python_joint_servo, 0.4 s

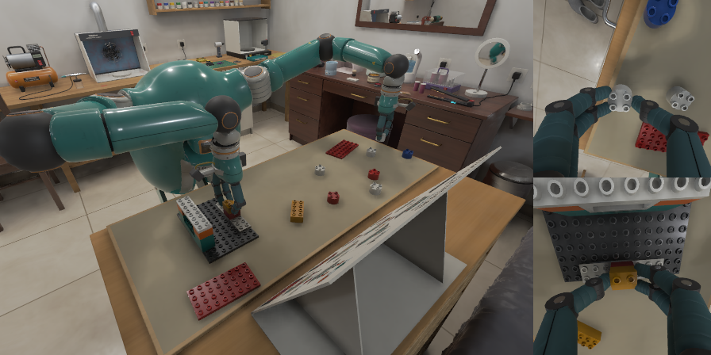R joints 123 60 -79 117 -74 87 86, 417 -89 907, -5 -1 -100, -100 5 5, 25, tips 0 -20 144, 12 22 146, -12 22 146. L joints 105 114 -83 97 -76 85 -64, 422 545 905, -1 3 -100, 32 -95 -3, 22, tips 0 19 144, 12 -21 146, -12 -20 146. Torso joints 373. Base. Camera 886 -332 1334, -66 50 -56, 62 79 -2
right.servo_j([2.145, 1.047, -1.376, 2.042, -1.294, 1.517, 1.504])
right.gripper.move(0.025)
right.move_thumb(0.000, -0.020, 0.144)
right.move_index(0.012, 0.022, 0.146)
right.move_middle(-0.012, 0.022, 0.146)
left.servo_j([1.840, 1.988, -1.445, 1.690, -1.320, 1.479, -1.122])
left.gripper.move(0.022)
left.move_thumb(0.000, 0.019, 0.144)
left.move_index(0.012, -0.021, 0.146)
left.move_middle(-0.012, -0.020, 0.146)
torso.move(0.373)
base.move(0.000, 0.000, 0.000)

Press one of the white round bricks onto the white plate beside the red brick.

right.servo_j([2.148, 1.045, -1.375, 2.039, -1.288, 1.524, 1.505])
right.gripper.move(0.028)
right.move_thumb(0.000, -0.022, 0.145)
right.move_index(0.012, 0.024, 0.146)
right.move_middle(-0.012, 0.024, 0.146)
left.servo_j([1.875, 1.988, -1.357, 1.822, -1.310, 1.562, -0.990])
left.gripper.move(0.008)
left.move_thumb(0.000, 0.001, 0.137)
left.move_index(0.012, -0.005, 0.141)
left.move_middle(-0.012, -0.005, 0.141)
